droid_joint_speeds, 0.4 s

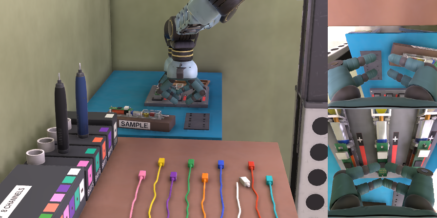R joints 25 27 -68 101 34 -83 -115, 334 -55 26, 0 7 -100, -100 2 0, 7, tips 19 -11 109, 19 12 110, -19 6 107, -19 -6 108. L joints 54 61 -99 124 -129 69 70, 302 207 74, 0 0 -100, 100 -3 0, 20, tips 18 18 109, 19 -19 109, -19 -18 109, -19 18 109. Torso joints 876. Base. Camera 222 1682 526, 8 -95 -30, -100 -9 0

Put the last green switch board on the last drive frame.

[0.00, 0.00, 0.00, 0.00, 0.00, 0.00, 0.00, 0.89, 0.000, -0.021, 0.008, 0.000, 0.029, 0.013, 0.000, 0.018, 0.007, 0.000, -0.018, 0.007, 0.00, 0.00, 0.00, 0.00, 0.00, 0.00, 0.00, 0.82, 0.000, 0.000, 0.000, 0.000, 0.000, 0.000, 0.000, 0.000, 0.000, 0.000, 0.000, 0.000, 0.000, 0.000, 0.000, 0.000]
